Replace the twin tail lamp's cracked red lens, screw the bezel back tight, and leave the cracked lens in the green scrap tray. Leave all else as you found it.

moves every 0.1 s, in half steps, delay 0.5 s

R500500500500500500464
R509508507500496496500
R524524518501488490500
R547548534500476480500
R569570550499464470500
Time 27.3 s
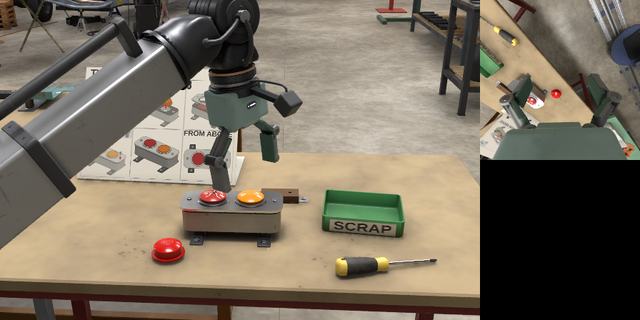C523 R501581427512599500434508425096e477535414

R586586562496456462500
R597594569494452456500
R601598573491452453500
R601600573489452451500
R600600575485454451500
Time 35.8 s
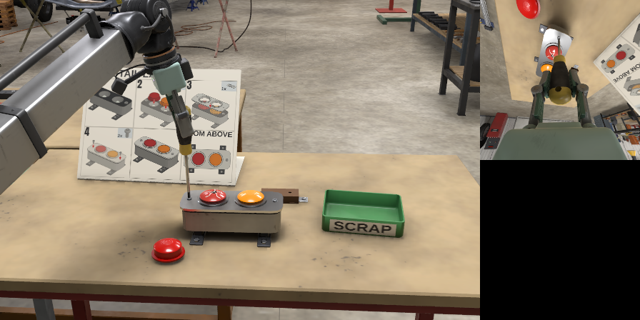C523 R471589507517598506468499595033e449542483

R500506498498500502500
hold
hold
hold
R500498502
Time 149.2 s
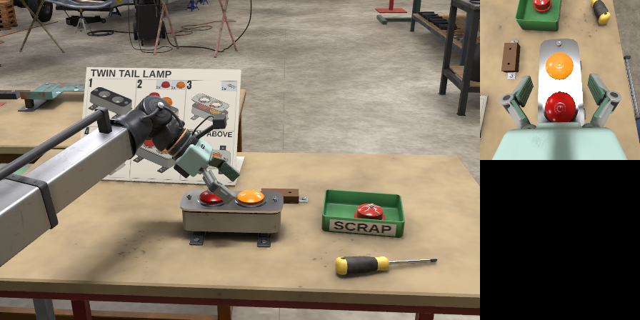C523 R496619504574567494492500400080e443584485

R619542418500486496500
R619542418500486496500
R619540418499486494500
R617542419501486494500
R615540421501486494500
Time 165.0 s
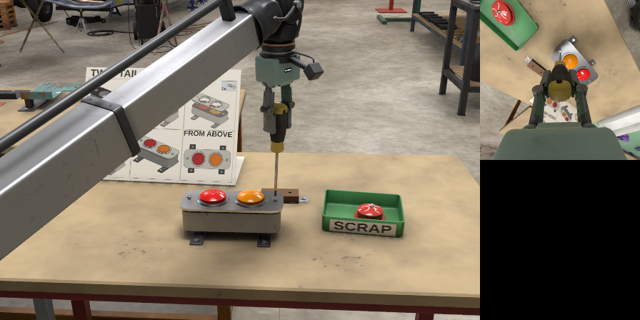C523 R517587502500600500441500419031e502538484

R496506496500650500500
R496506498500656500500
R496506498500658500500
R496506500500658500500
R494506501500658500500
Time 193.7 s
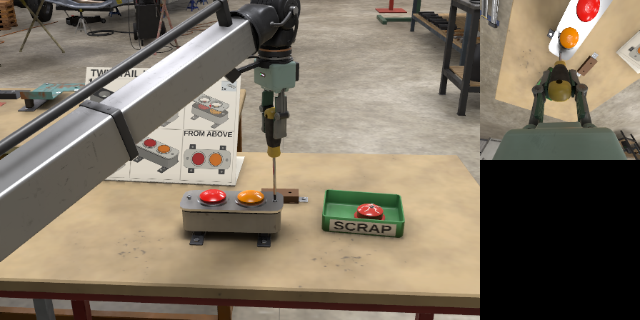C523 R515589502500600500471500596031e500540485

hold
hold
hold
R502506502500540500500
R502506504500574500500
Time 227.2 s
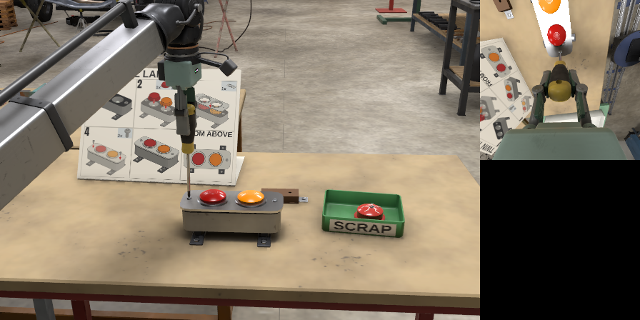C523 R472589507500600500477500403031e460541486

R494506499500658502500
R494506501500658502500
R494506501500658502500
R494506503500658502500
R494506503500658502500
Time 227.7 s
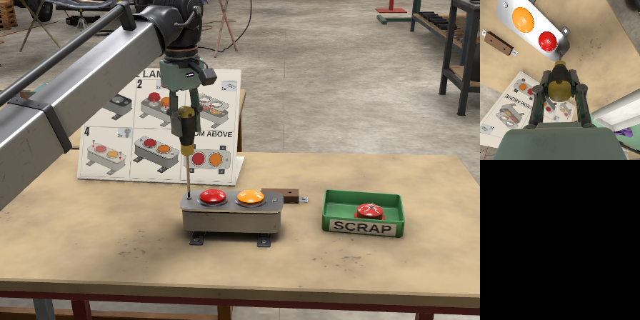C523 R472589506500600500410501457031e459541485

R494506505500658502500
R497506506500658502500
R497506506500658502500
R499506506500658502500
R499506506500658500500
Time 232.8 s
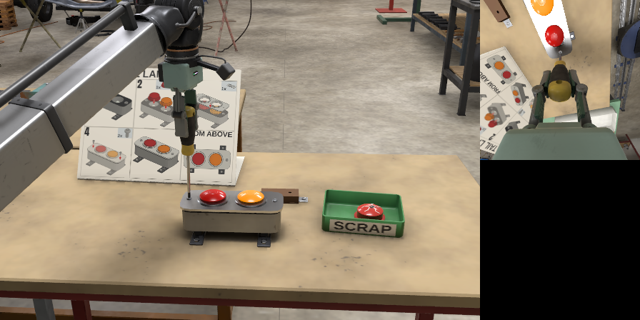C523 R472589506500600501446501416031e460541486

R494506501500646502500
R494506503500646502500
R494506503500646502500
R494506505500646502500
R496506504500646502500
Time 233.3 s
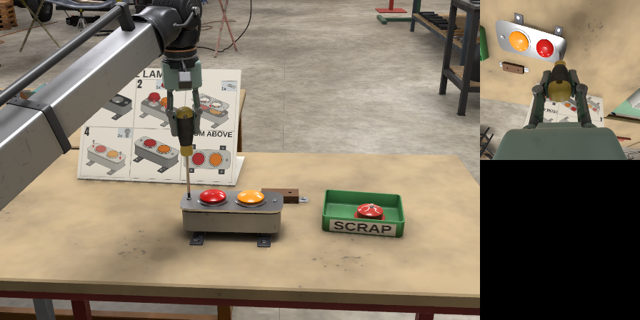C523 R471589506500600501400500499031e459541485

R497506506500646502500
R499506506500646502500
R499506506500640502500
R498506504500604500500
hold
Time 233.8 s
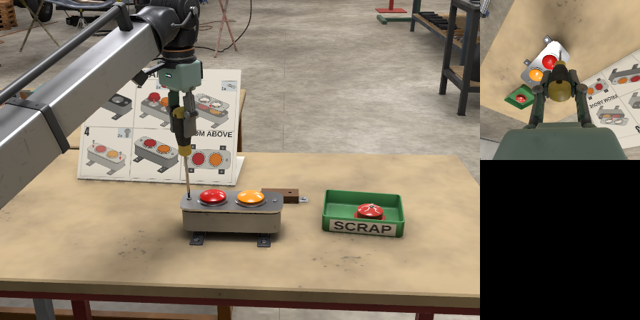C523 R470589506501600500446500584031e458541486

R498506502500526500500
hold
hold
hold
R500506502500552502500
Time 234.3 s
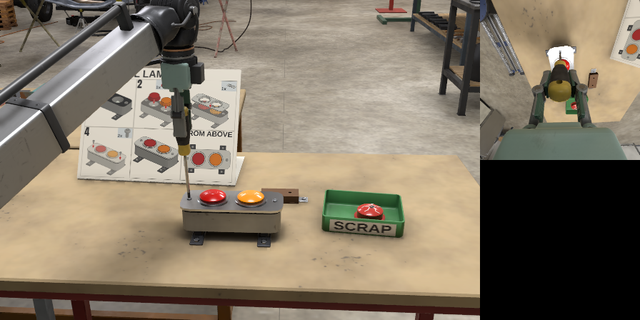C523 R470589507500600500523500597031e458541487

R500506504500590502500
R500506504500590502500
R500506502500558500500
hold
hold
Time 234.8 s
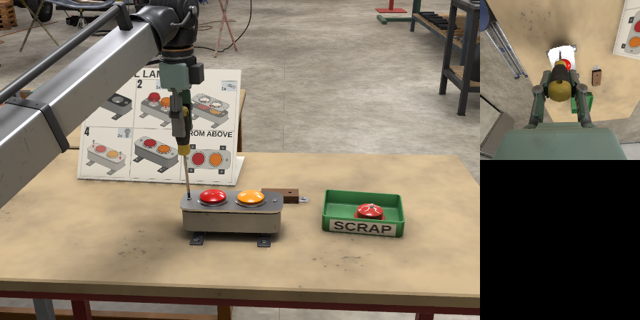C523 R470589507501600500530500596031e458541487

hold
hold
R500506500500502500500
R500502500500496500500
R500480500500494500500
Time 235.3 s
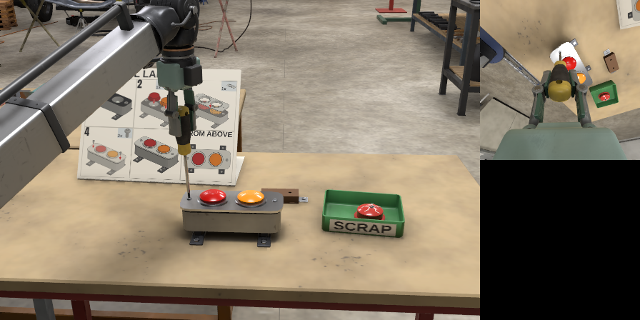C523 R470589507500600500561500579031e458541487

R504454498500490500500
R523416490499470494500
R546400478499444486500
R577432467498408478500
R598478457495382472500
R612520449489366469500
R616546449483360465500
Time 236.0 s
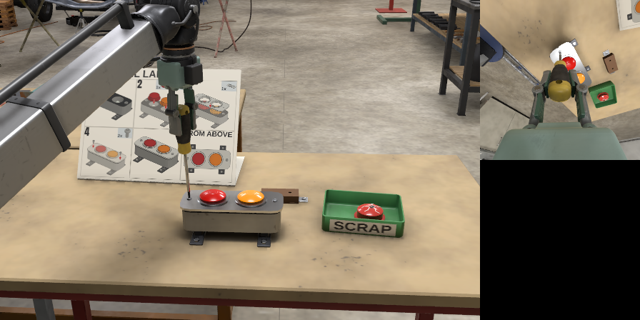C523 R470586507500600500558500581031e458536487

R619556446474356462500
R619560446468356461500
R623562446460356458500
R623564446454358456500
R623564446445360455500
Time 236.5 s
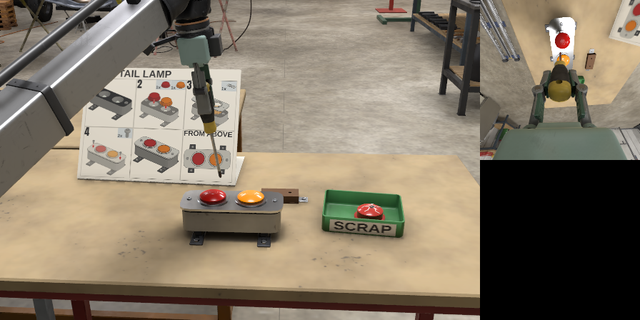C523 R487578500516599503492499600031e466532478

R623564446440362456500
R623562444431366454500
R623562444427370453500
R621562444421374451500
R621562446415378450500
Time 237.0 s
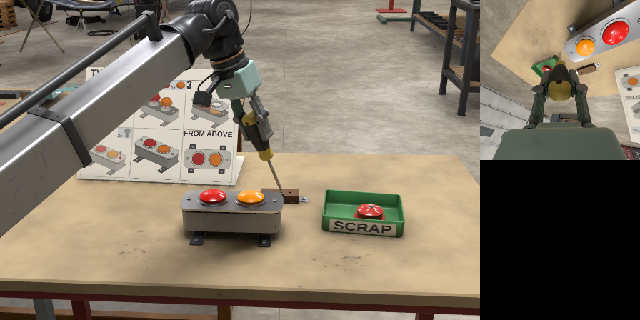C523 R512590489538592507416532544031e476547465

R621562446409382448500
R621562446405388449500
R612564449409400452500
R598562457418416458500
R565566470441444469500
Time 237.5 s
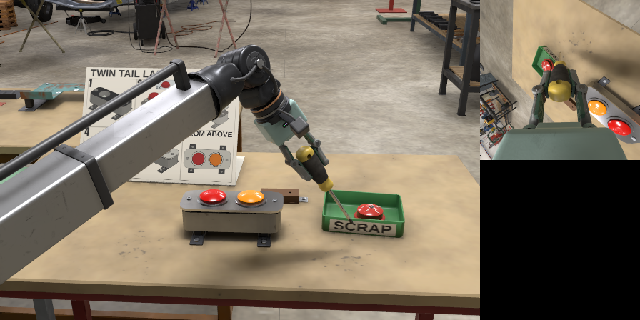C523 R537603477559580510436554444031e488565453

R533568483466470481500
R497568492485488491500
R477566494
R467564493
R465570493500500504500
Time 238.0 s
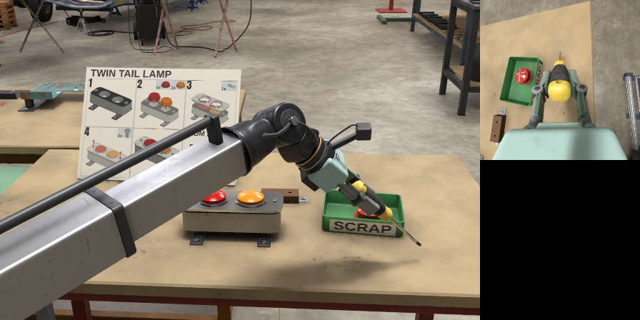C523 R560615467575565513508511401031e499584443

R471568495
R476560496
R482550498
R488540499
R490536499
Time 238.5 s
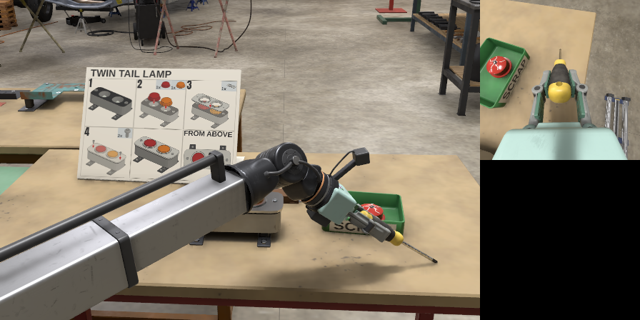C523 R558628465578561513517499402031e495597441

R492534499
R494530501
R496526500
R496520500
R498514500498498502529
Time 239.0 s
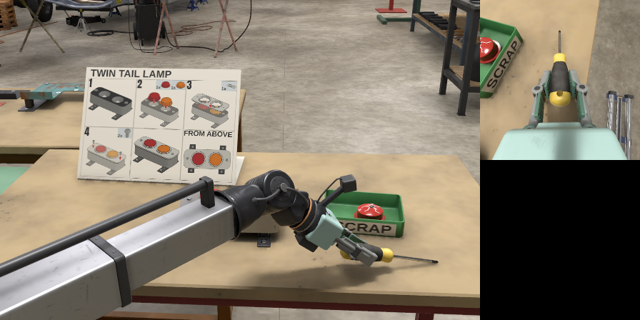C523 R554639464578561513517500401031e491605440

hold
hold
R500500500500500502500
hold
hold
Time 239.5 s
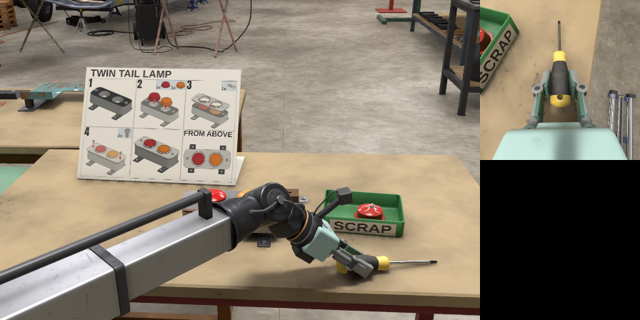C523 R553644464578561513517500401031e490609440

hold
R502478500
R500452500
R498412498
R491382495500500500536
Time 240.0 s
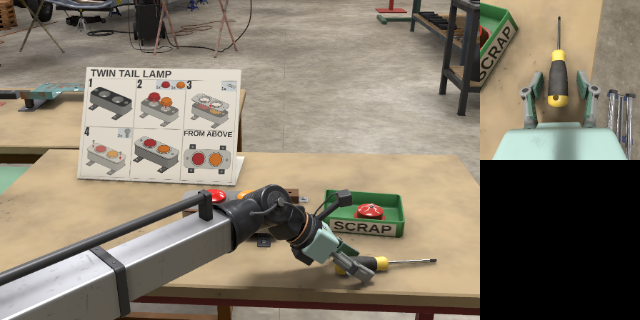C523 R553645464577562514518500402060e491609440

R475366488
R456366480
R441384473
R437404470
R447430475
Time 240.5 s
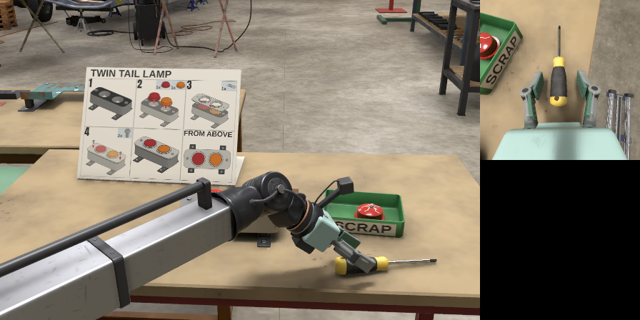C523 R553634464577562514517500402060e490600440

R460452482
R477474490
hold
hold
R500498500
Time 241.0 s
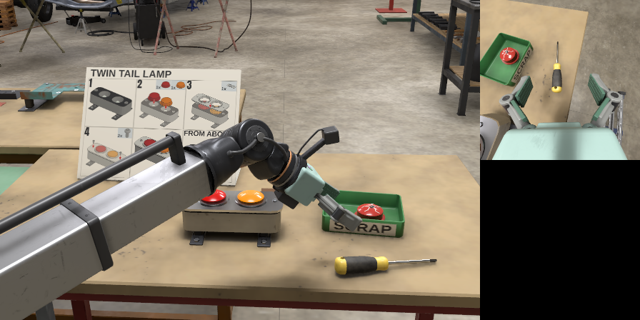C523 R543611459577562514518500402096e481580435

hold
hold
hold
hold
hold
hold
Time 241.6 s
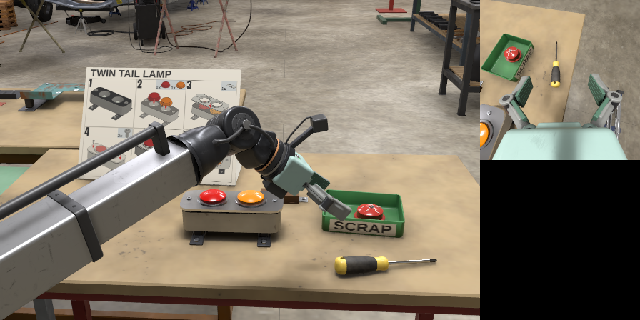C523 R540607458577562514518500402096e478577433

hold
hold
hold
hold
hold
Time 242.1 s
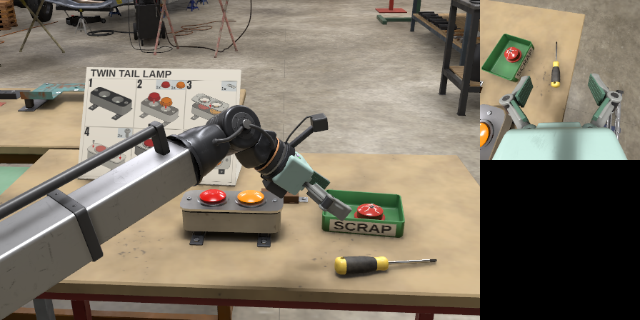C523 R540607458577562514518500402096e478577433

hold
hold
hold
hold
hold
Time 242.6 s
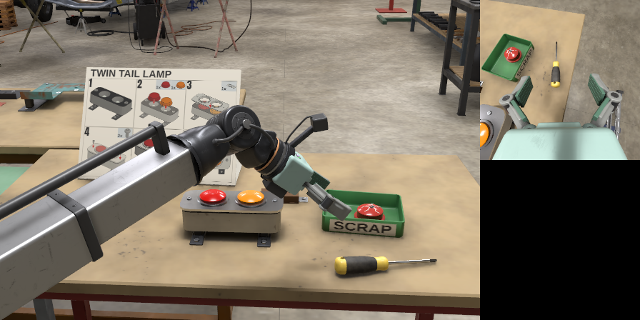C523 R540607458577562514518500402096e478577433

done
